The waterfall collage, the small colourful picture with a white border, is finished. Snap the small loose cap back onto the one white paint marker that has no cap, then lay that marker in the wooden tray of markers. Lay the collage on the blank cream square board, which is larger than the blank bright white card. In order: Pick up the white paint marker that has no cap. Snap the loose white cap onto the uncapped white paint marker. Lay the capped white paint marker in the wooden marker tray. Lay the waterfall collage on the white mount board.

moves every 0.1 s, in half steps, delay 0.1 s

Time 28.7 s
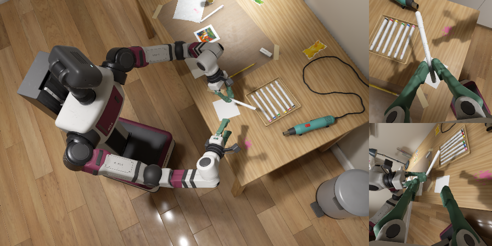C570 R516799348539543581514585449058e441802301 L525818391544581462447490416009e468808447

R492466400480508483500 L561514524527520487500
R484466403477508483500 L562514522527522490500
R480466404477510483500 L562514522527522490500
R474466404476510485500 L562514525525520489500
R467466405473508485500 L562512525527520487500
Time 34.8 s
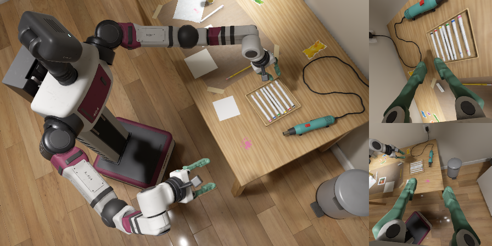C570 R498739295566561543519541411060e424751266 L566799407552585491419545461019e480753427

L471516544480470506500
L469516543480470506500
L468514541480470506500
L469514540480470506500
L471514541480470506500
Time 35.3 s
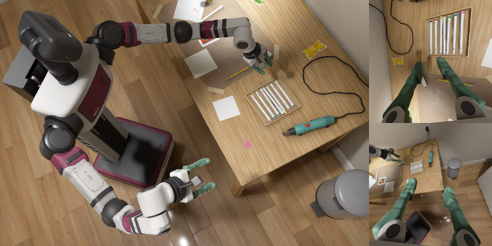C570 R498739295566561543520541411060e424751266 L557804420550586490435529430030e472764442

L471516541480470506500
L471516541479470507500
L471516541479472507500
L469514543480472506500
L471514541480470506500
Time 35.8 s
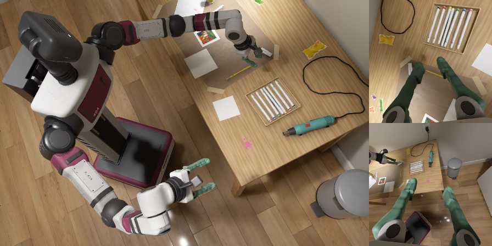C570 R498739295566561543520541411060e424751266 L549808432548587486456510411030e464767453

L471514541482470507500
L471516541482470507500
L469516540480470506500
L469514540480470506500
L469514543480470506500
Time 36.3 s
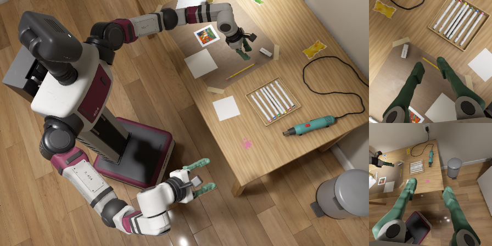C570 R498739295566561543520541411060e424751266 L541812443547587484484491402030e456768463

L471516541480470506500
L471516541479470507500
L471514541480470506500
L471514541480470506500
L471514541480472506500
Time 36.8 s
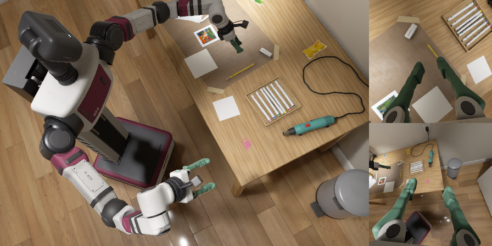C570 R498739295566561543520541411060e424751266 L533816454547586481514472405030e447767471

L471516541480472506500
L471516541480470506500
L471516541480470506500
L471514541482470507500
L469514540482470507500
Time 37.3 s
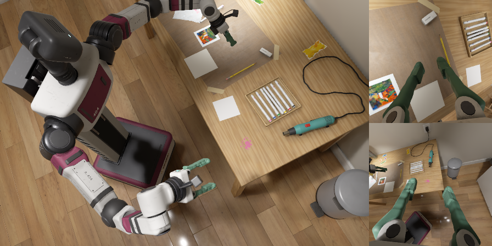C570 R498739295566561543520541411060e424751266 L525820465548585478538457418030e440767476

L469516540480470506500
L471516541480470506500
L471516541480470506500
L471516541480470506500
L469516543483472506500
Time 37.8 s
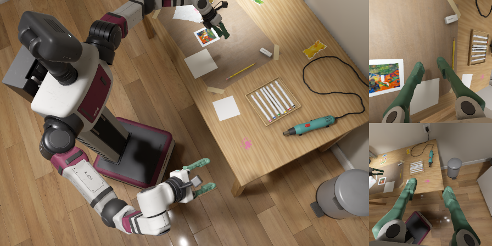C570 R498739295566561543520541411060e424751266 L516825477549584476564447445030e432766480

L468518547484474504500
L462524553487482504500
L458532557493490501500
L465530550497494500500
L475522537
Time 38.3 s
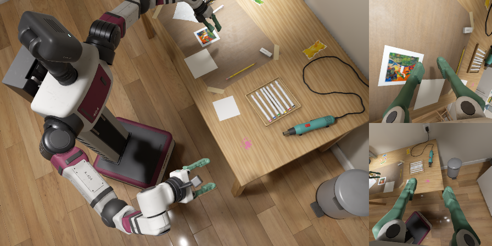C570 R498739295566561543520541411060e424751266 L506832492551583475574444464030e427768481

L486512520
hold
hold
hold
L500518500
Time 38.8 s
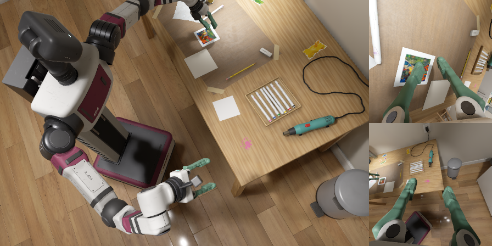C570 R498739295566561543520541411060e424751266 L504834495551582475574443464030e427769480

L500538500
L500540497
L501532499
L500522500
L494512497
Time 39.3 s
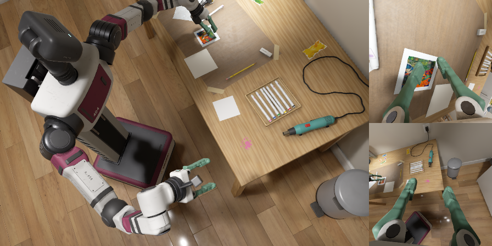C570 R498739295566561542519541411060e424751266 L504842495551582475574443464030e432774475

L474504489500500497500
L452504478499500496500
L439504473497500494500
L436504471496500496500
L439504471496500496500
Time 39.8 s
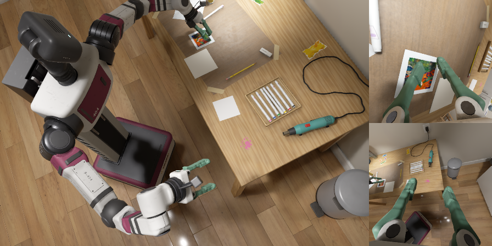C570 R498739295566561543520541411060e424751266 L494842490554581475572441464029e414772482

L440504469494500494500
L440504469494500494500
L440504469497500494500
L440504469497500494500
L439504471494500494500
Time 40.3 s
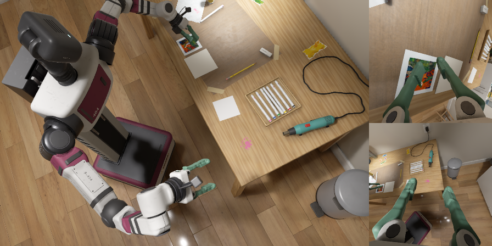C570 R498739295566561543520541411060e424751266 L478842482558577473569436466029e396768484

L439504471494500494500
L439504471497500494500
L443504472497500494500
L448504473496500496500
L460504480497500497500
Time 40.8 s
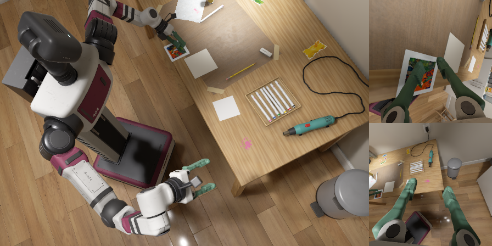C570 R498739295566561543520541411060e424751266 L462842475562573471566432468029e380765481

L473500487497500497506
L486492494499502499500
L492482500499504499500
L484482504496512499500
L475490509494522497500
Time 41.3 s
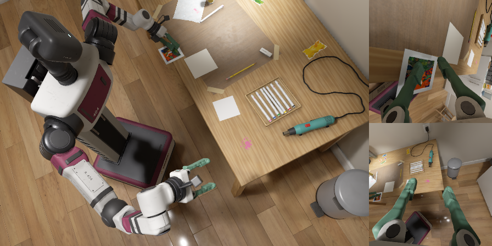C570 R498739295566561543520541411060e424751266 L457839473562571468564430468035e376761482

L468498513494528494500
L465500513494532492500
L463500514491532492500
L462500516493532493500
L463502514493532493500
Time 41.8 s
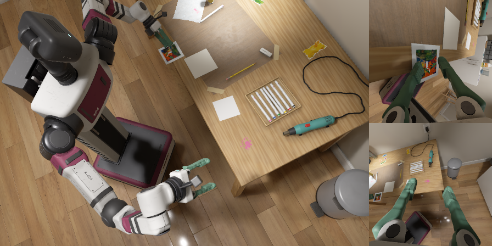C570 R498739295566561543520541411060e424751266 L447839477555565448548424456035e379763482

L463502514494532494500
L460502514494532494500
L463502514494532494500
L469502511493526496500
L479500507494520497500
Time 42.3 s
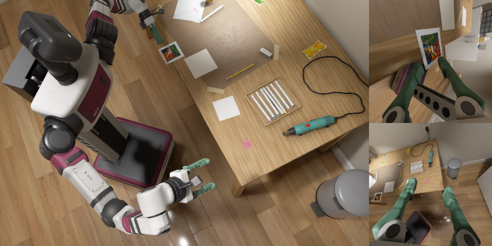C570 R498739295566561543520541411060e424751266 L437839481541559430529419449035e388770481

L489500503
L497500500
hold
hold
L507512487
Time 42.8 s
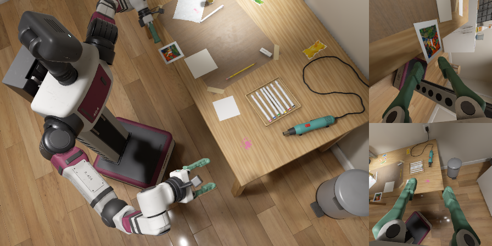C570 R498739295566561543519541411060e424751266 L435839481537557426525418449035e390772481

L514526472
L517530466
L517528469
L514524474
L510514482500500500485
